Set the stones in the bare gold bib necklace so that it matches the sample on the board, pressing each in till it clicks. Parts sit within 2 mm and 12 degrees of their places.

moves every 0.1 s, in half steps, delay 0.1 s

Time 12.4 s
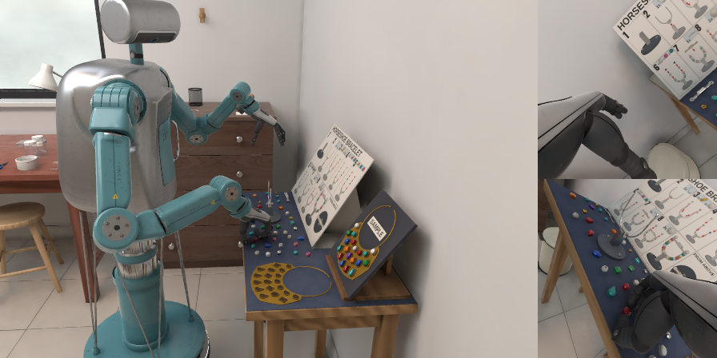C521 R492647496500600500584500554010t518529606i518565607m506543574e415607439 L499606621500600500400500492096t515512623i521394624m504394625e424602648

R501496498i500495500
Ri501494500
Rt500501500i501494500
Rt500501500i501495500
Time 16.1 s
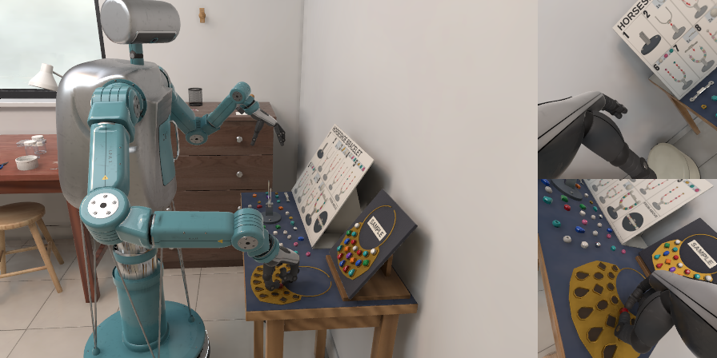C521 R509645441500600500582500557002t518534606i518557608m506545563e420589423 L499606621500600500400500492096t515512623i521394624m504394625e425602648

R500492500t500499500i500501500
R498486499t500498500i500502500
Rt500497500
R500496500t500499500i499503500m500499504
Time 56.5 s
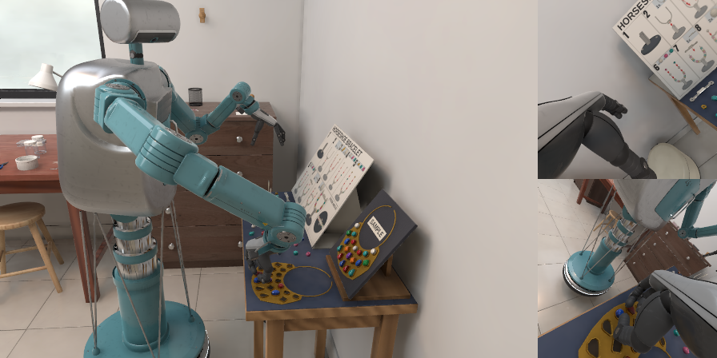C521 R495643448500600500451500587006t517532607i519561608m506544568e452557424 L499606621500600500400500492096t515512623i521394624m504394625e424601648

Rt500503500i500497500m500499506
R501502498t500505500i500495500
R502502494
R501502496501500498500i500495500
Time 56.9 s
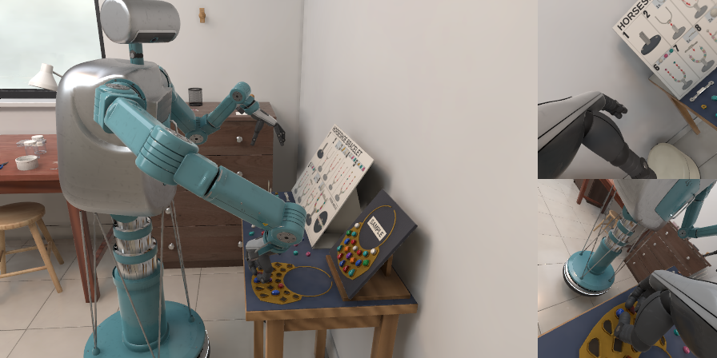C521 R495643447500600500451500587000t517536607i519557608m506543574e452557424 L499606621500600500400500492096t515512623i521394624m504394625e424601648

R501502498i500495500
R500508500t500501500i500495500
R500512500t500502500
R501514498t500503500i500497500
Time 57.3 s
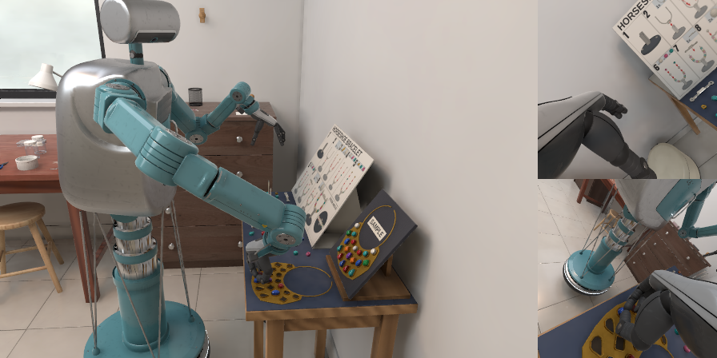C521 R495643447501600500451500587000t517537606i519553607m506543574e452557424 L499606621500600500400500492096t515512623i521394624m504394625e424601647

R499520498t500504500
R499526496
R497530495
Ri500498501
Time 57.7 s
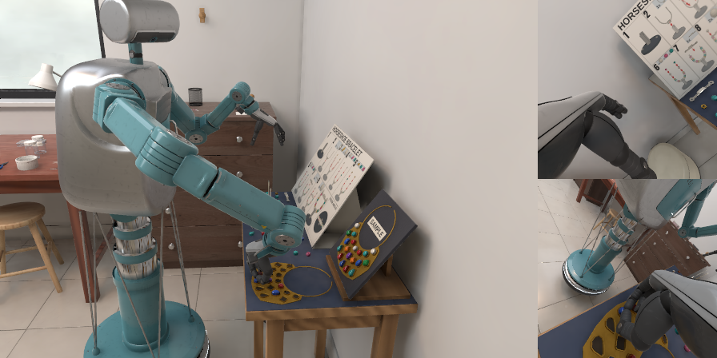C521 R495644447501600501451500587000t517538606i519553607m506543574e452558424 L499606622500600500400500492096t515512623i521394624m504394625e424601647

R497528497
Rt500499500i500501501
Rt500501499i500499500m500501499
R497524497t500502499i500498500m500500498
R499508498t500500501i499501502
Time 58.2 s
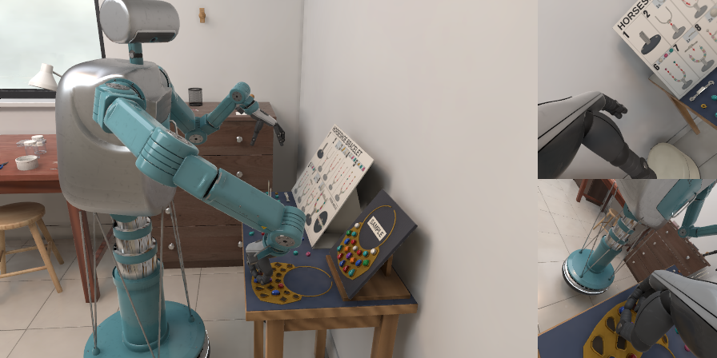C521 R495645447501600501451500587000t518537604i519553605m506543574e452558424 L499606622500600500400500492096t515512623i521394624m504394625e424601647

R498494499t500495503i499508503m500499500
R500488500t500492502i498512503m500500501
R499484502t500491502i498512502
R497474505t500494500
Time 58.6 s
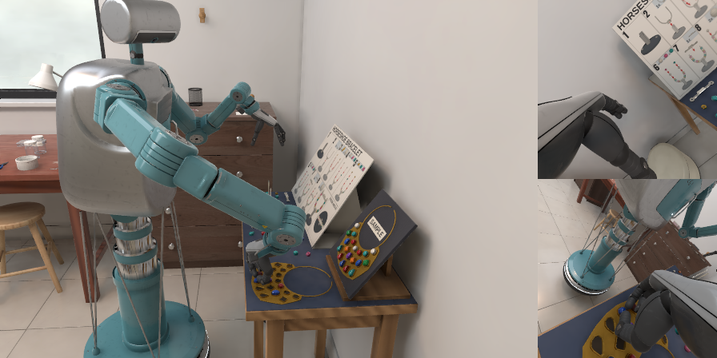C521 R495643447501600500451500587002t518534606i518559607m506543573e451558424 L499606621500600500400500492096t515512623i521394624m504394625e424602647

R491466512500498500500e489478487
R475466533500488500500t500499500e487472486
R457472559499476502500
R445482585499458502500
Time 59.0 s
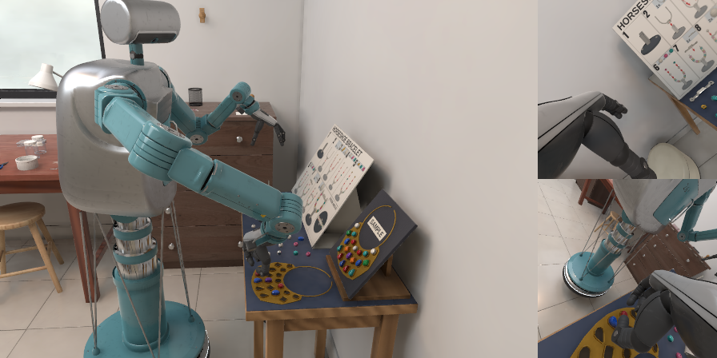C521 R492637450501600500448500585012t518528606i517566608m506543574e449553421 L499606621500600500400500492096t515512623i521394624m504394625e425602648

R441494598500444500500
R453500606502436501500e547498535
R466500607501432502500e566500555
R477500604499430502500e576504572
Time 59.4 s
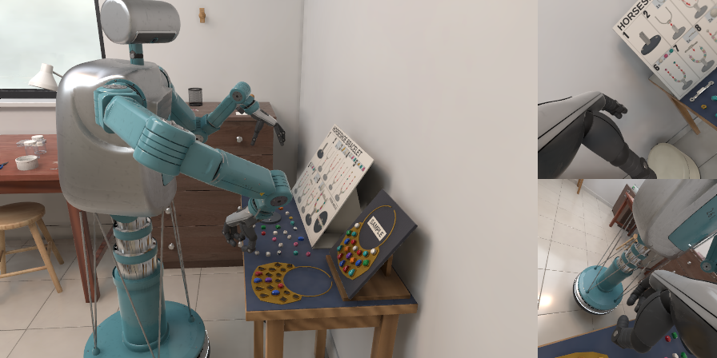C521 R481635470501600500420501560012t518528606i517566608m506543574e453552424 L499606621500600500400500492096t515512623i521394624m504394625e425602648

R484500601500430500500e577506584
R490500601502432501500e574506596
R492500599502432501500e567508607
R499500599500430500500e559510615
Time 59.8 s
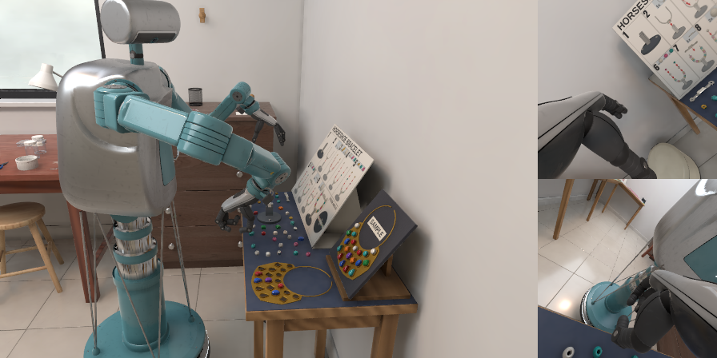C521 R477635492500600500401500512012t518528607i517566608m506543574e469553442 L499606621500600500400500492096t515512623i521394624m504394625e425602648

R504500600500430500500e550510625
R510502604500432500500e539510634
R519500608500432500500e525508641
R533502610500434500500e511510648
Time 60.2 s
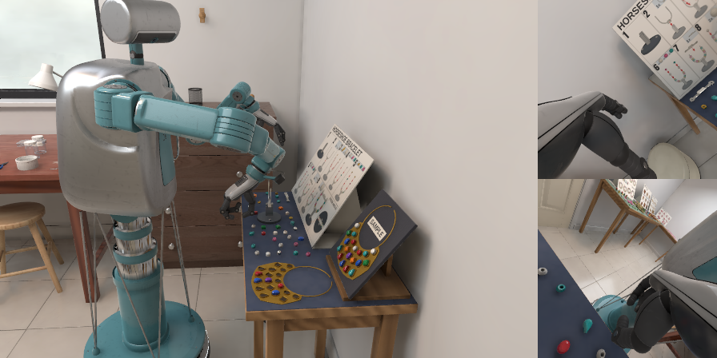C521 R478635514500600500408500462012t518528607i517566608m506543574e480555468 L499606621500600500400500492096t515512623i521394624m504394625e425602648

R544506609502438501500e495514644
R544524592502452499500e482530623
R537540570501466498500e471550594
R523548539501482498500e473556555
